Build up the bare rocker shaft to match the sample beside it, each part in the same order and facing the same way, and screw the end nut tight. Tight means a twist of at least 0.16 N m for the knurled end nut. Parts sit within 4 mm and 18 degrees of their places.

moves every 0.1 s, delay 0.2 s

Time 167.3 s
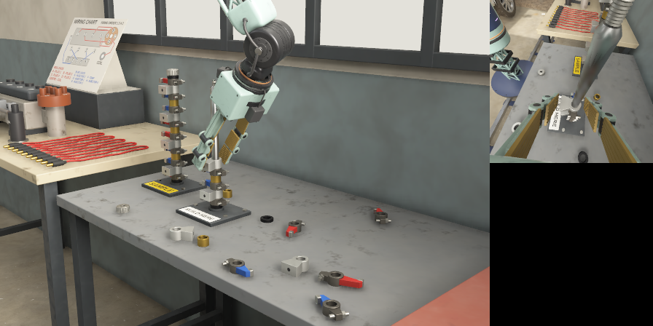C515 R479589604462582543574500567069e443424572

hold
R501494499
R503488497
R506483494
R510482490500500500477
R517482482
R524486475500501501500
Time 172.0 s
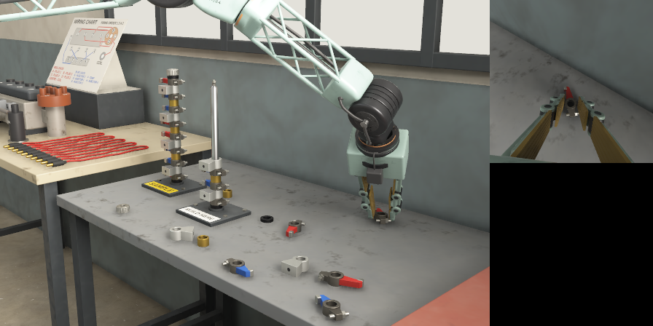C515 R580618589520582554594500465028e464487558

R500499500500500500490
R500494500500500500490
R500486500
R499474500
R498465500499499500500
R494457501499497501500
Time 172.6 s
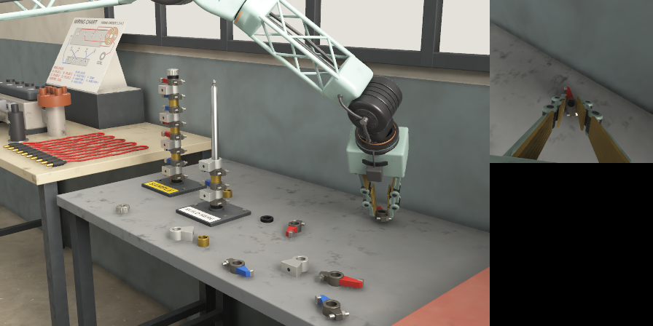C515 R580615589521581554594500465028e463481558

R489451502500494501500
R483449503500491501500
R477449504500489501500
R472453505500489502500
R468455505501488502500
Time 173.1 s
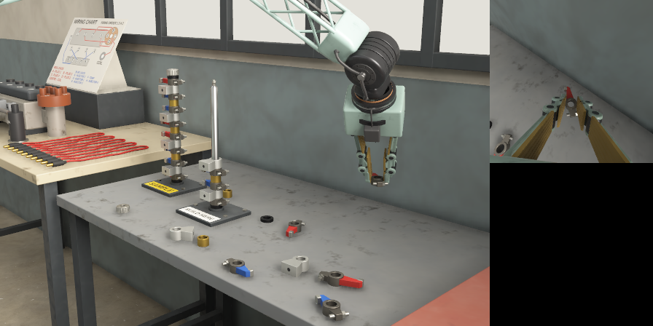C515 R574590590517582555596498473028e457459558

R466457506501487502500
R464458506500487503500
R462459506500487503500
R461461506500487503500
R460463507501487503500
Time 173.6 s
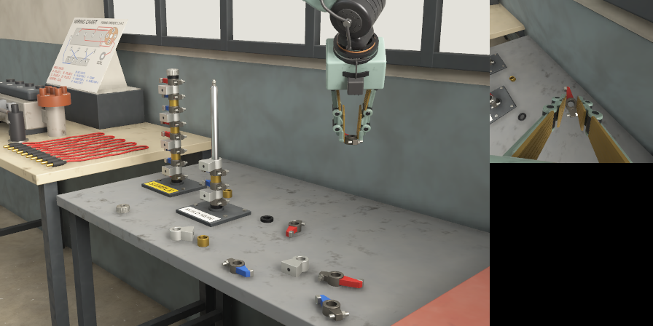C515 R558569593508582557599498490028e450441559

R459464508501487503500
R458464507500487502500
R457465507500488502500
R456467507500488503500
R455469508500487503500
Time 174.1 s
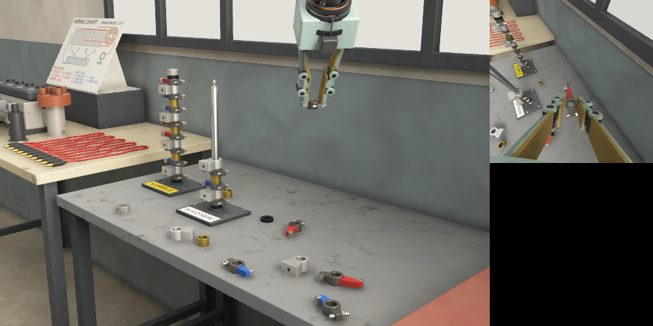C515 R536549596496582557599497511028e439420562

R454470508500487503500
R452473508500487503500
R450477508500487503500
R450482508500488502500
R450490508500489502500
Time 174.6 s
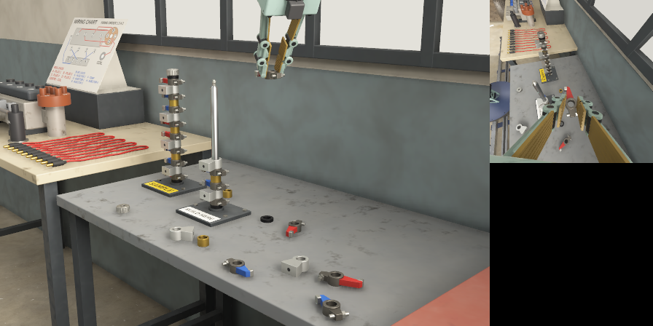C515 R509531601483582554594498533028e422398567

R453498508500492503500
R462506506500495503500
R472510504
R482510503500498502500
R490507502
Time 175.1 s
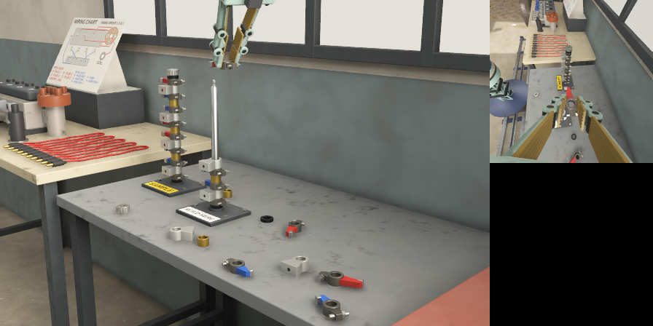C515 R487529604476582552590498544028e413388570

R496503500
hold
hold
hold
R500504500
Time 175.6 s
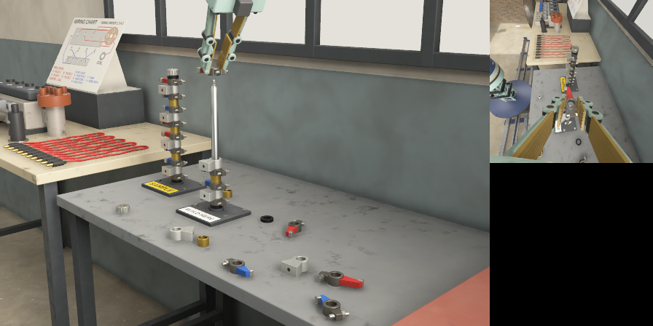C515 R481532605474582551589500545028e412388570

R499508500
R500511500
R500512499
R500513500
R500515500
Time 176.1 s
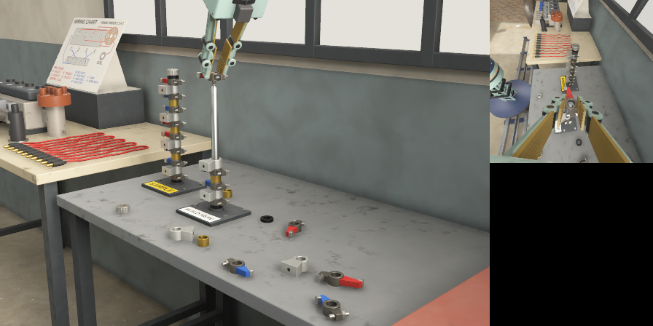C515 R481537605474582551589500546028e415390570

R500520500
R500526500
R500535500
R501541500
R500545500
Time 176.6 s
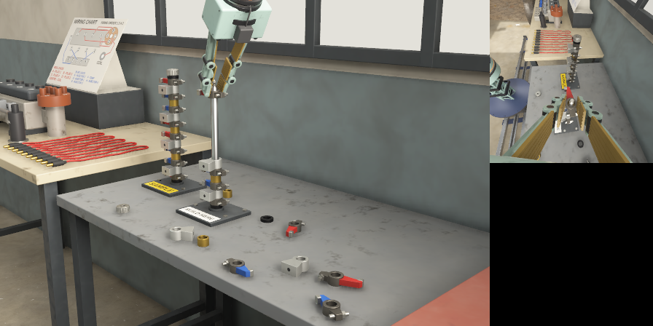C515 R481548605473582552589500546028e419394569

R500545500
R500544500
R500543500
R500536500
R500527500
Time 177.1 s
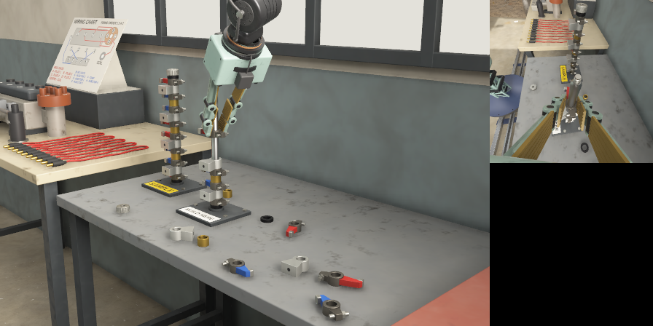C515 R481574605473581552589500546028e433411568

R500517500
R500510500
R500504500
hold
hold
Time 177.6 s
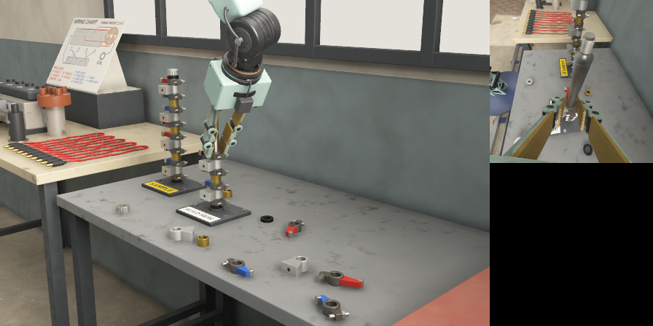C515 R481583605474582552589500545028e437416568

R500501500500500500525
hold
hold
hold
hold
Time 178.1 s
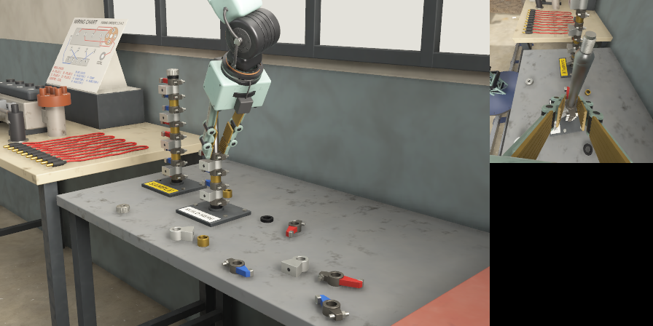C515 R481584605474582551589500545037e437416568

hold
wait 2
R501493499
R502486496
R504481491
R508481485500500500488
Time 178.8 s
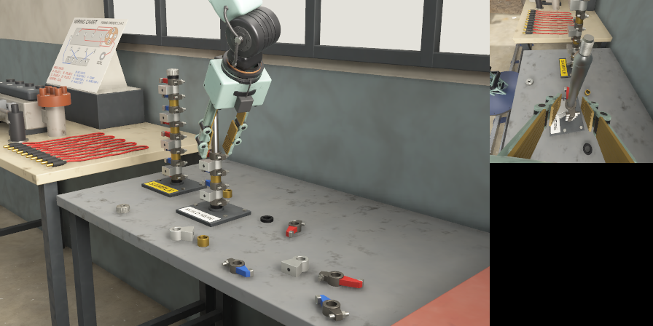C515 R481582605474582551589500545053e437416568

R513483474
R515489462498499500500
R510502454493500497500
R501514451487500494500
R491523451483500492500
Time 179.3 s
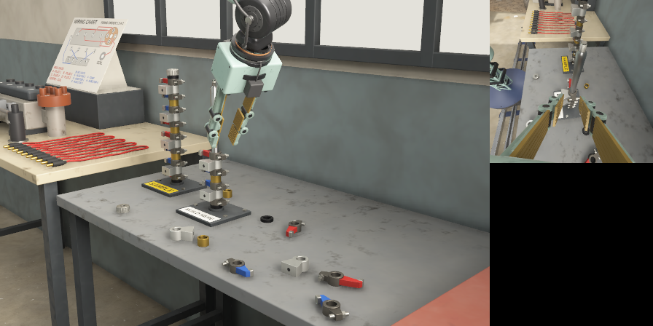C515 R487574591475583549589500546041e434412562

R486529454481500491500
R482532457479500490500
R481535460478500490500
R483537466479500491500
R486538472481499492500
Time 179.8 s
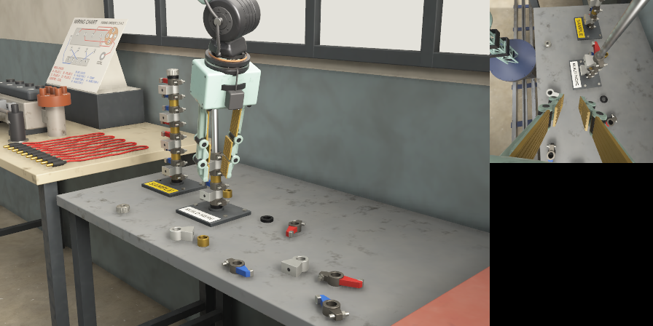C515 R480590564491597521589499545041e428406557

R491535482485499494500
R494530491490500497500
R497521497
R498513499
R499506500
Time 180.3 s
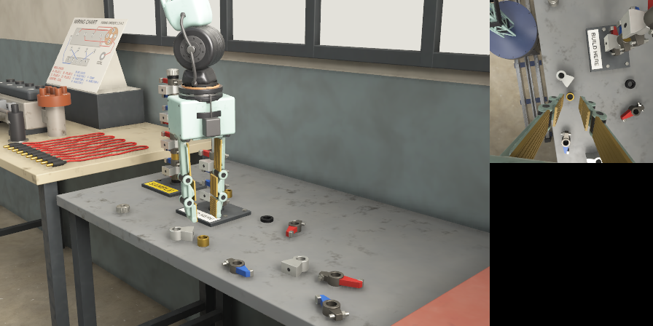C515 R476607555500600502589499545041e433412560

hold
hold
R500505499
R500512499
R500521500
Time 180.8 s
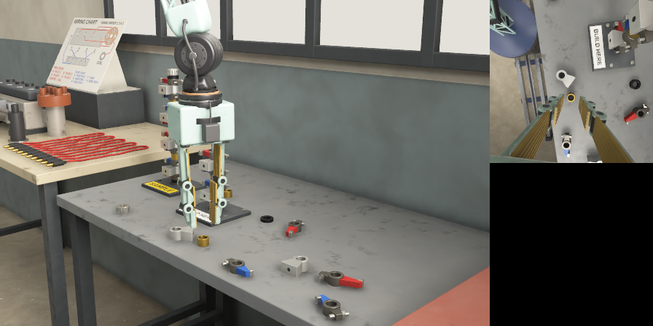C515 R476609555500600500589500545041e435414561

R500525500
R500521500
R499512500
R499505500
hold
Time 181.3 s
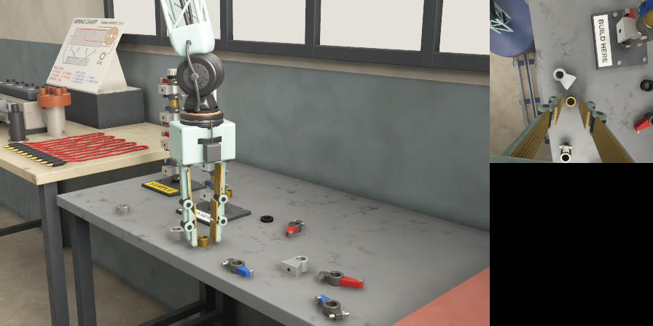C515 R476619555499600500589501545041e440422560

hold
hold
hold
R500500500500500500475
hold
hold
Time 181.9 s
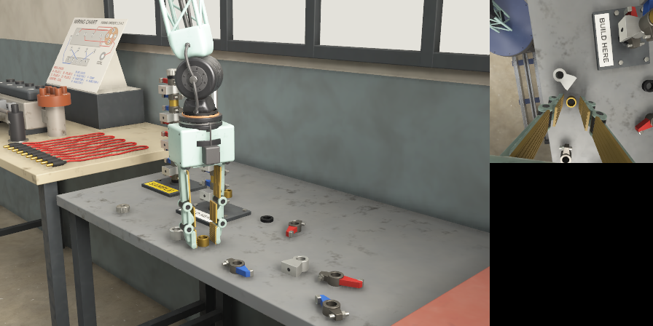C515 R476620555500600500589500545041e440423560

hold
hold
hold
R500496500500500500490
R500490500
R500482500
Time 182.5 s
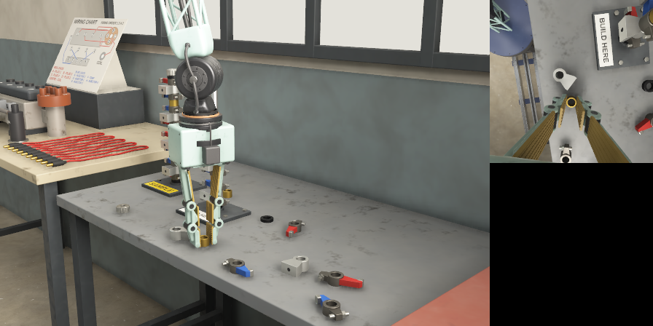C515 R476620555500600500589500545024e440422560

R500474500
R500464501
R500455502
R501450504
R501448506
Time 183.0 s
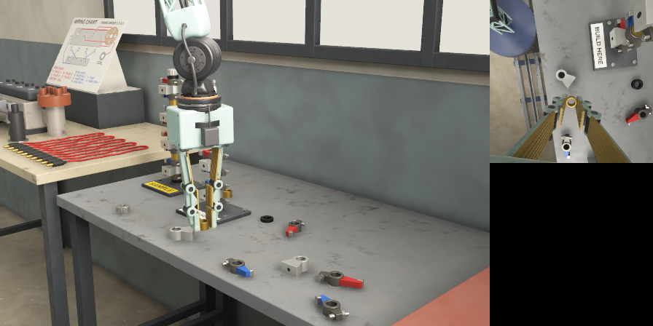C515 R476608555501600500589499545024e434413561

R501448509
R501448511
R501449512
R501450514
R502450516
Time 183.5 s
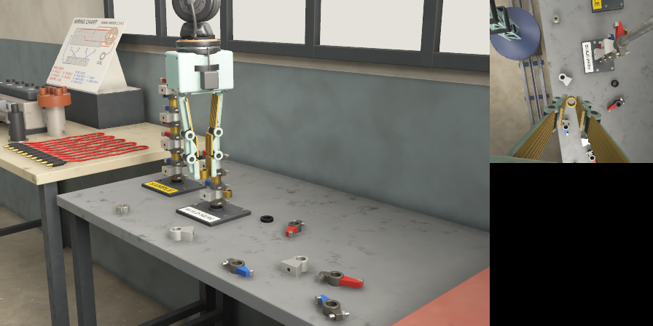C515 R476580558501600500589499545024e417393566

R503450518
R503451521
R502453524
R503456527
R504458531
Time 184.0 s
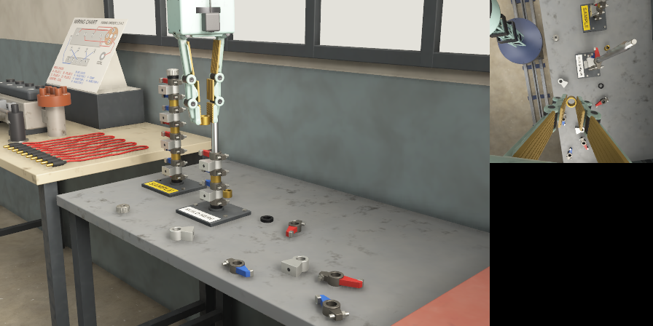C515 R477550569501600500589500545024e397376575

R504463537
R505470543
R505482546
R505493546
R504503541
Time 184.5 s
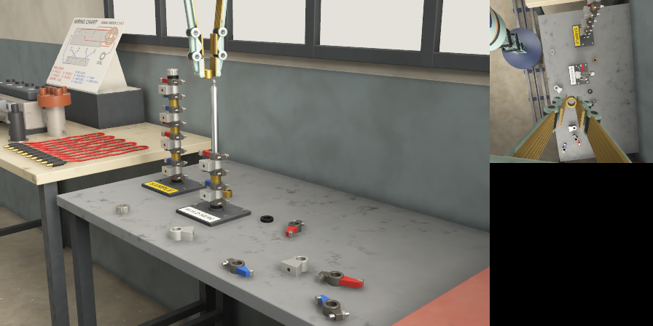C515 R479530588500600499589500545024e388370585

R504510533
R503512522
R502509513
R501505507
hold
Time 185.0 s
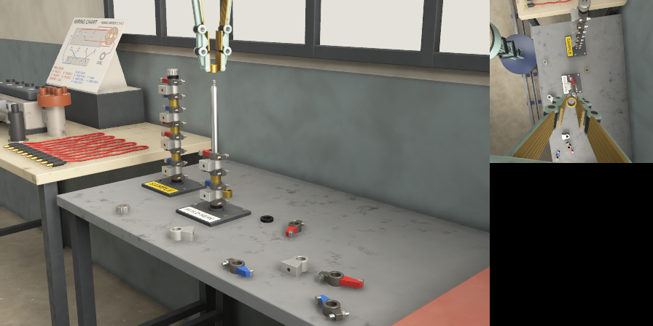C515 R480533605499600499589501545024e391372593

hold
hold
R500504500
R500508500
R500511500
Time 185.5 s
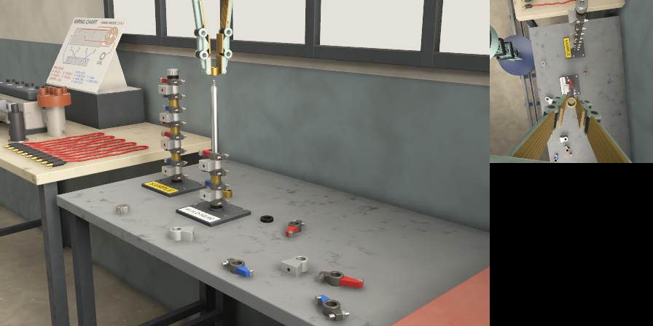C515 R480534606500600500589500545024e392373593

R500512500
R500513500
R500513500
R500516500
R500522500
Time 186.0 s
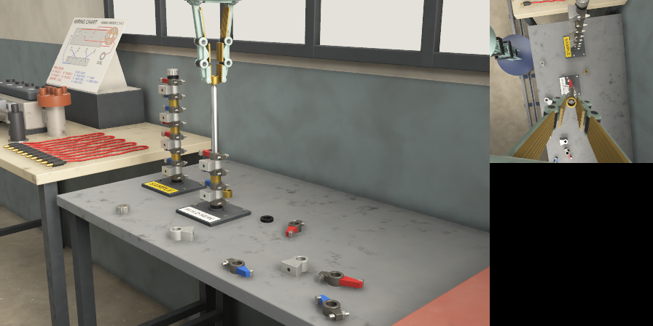C515 R480540606499600500589500545024e396375594

R500531500
R500538500500500499500
R500541500
R500542500
R500541500
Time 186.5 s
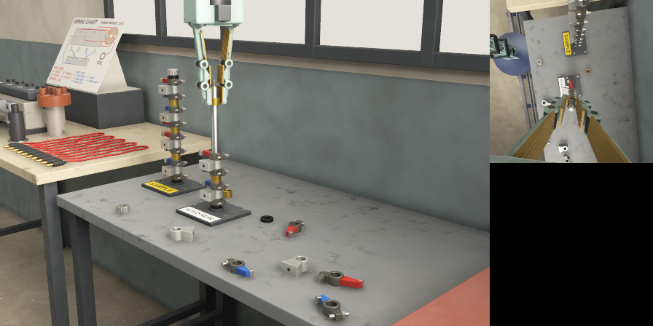C515 R480554606499600500589501545024e403381595

R500539500
R500533500
R500526500
R500516500
R500509500
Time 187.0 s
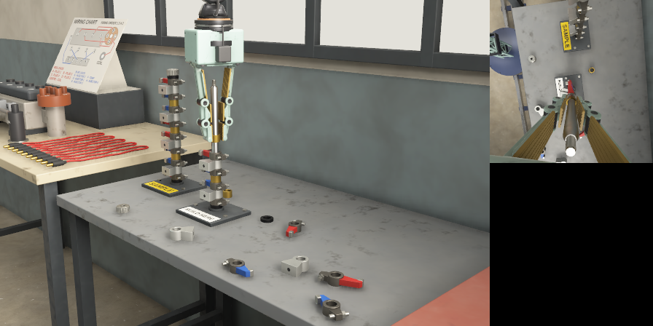C515 R480577606499600500589501545024e418394597

R500503500
hold
hold
R500500500500500500517
hold
hold
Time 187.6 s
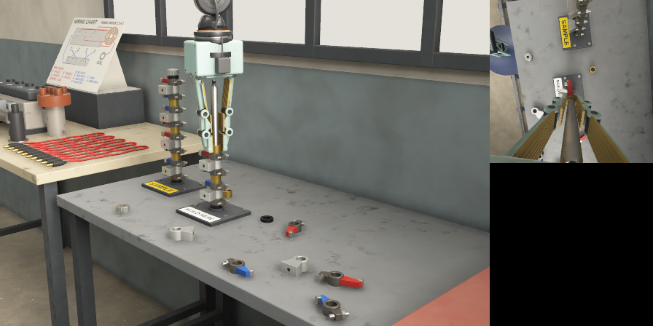C515 R480580606500600500589500545024e419395597

hold
hold
hold
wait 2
R500494499
R501487498
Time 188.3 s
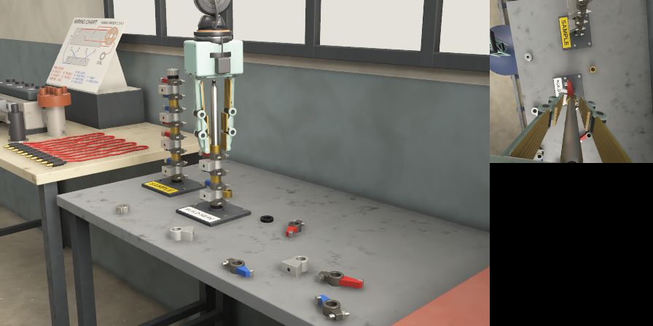C515 R480580606500600500589500545042e419395597

R503481493
R507481487500500500540
R512484476500500501540
R518488466500501501540
R524497458500504500540
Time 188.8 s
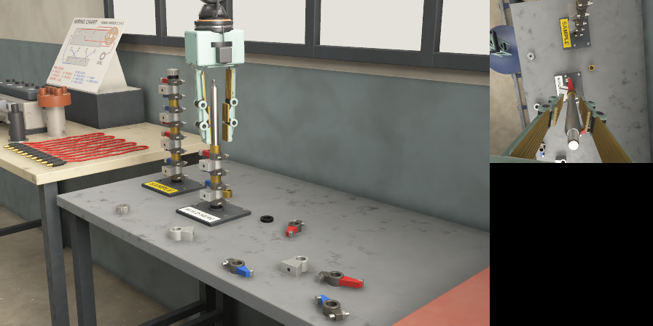C515 R483572602501600500589499545042e415391592

R526505454500507500540
R528510454499512500530
R528512455499515499500
R528512455499516499500
R529513454498516499500
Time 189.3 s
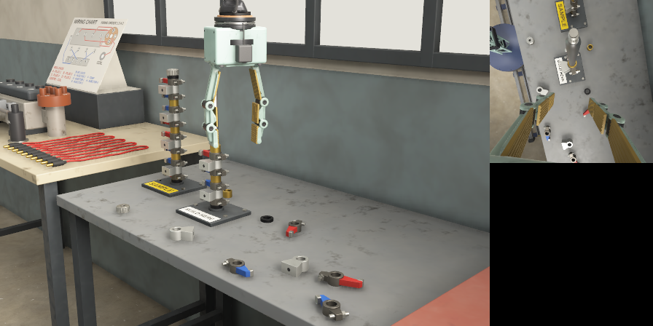C515 R495572581499600501594500535097e421396580

R529514455498517499500
R529515456498517498500
R528515455499516498500
R529516456499516498500
R529517456498516498500
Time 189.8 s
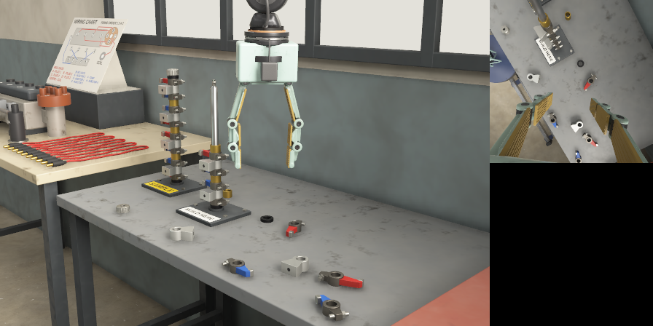C515 R512580555499600501600501502099e433412562

R529517457498516498500
R528518457498517498500
R528520456499517498500
R528522458499516498500
R528523459498516498500
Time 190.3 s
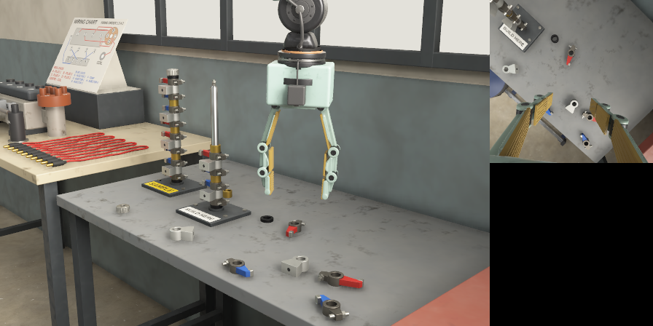C515 R526588533498600501597502474099e441425551

R526525462498514498500
R523527466498511498500
R517527475498507497500
R512524484498503497500
R506518492
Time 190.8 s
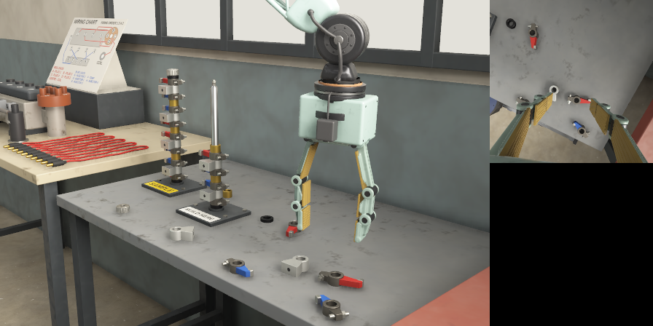C515 R540600512497600502586503449099e449448538

R503512497
R501506500499500498500
hold
hold
hold
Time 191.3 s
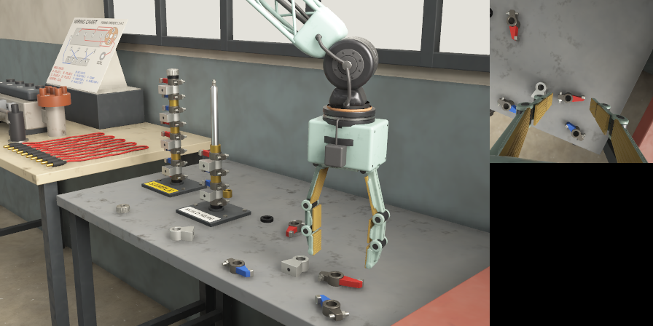C515 R543609507500600501585501447099e451456535

R501505500
R501512500
R500521500
R500525500
R500521500
